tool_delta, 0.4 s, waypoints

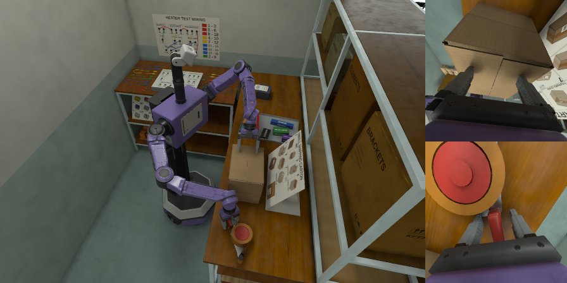R 79 1256 593, 6 99 -16, -93 -1 -37, 60. L 191 1055 950, -6 86 -50, 99 0 -13, 94. Base. Camera 1276, -1 72 69, 100 1 0

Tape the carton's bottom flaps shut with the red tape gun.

R502500499500499500440 L504502510499501500501 B500500500
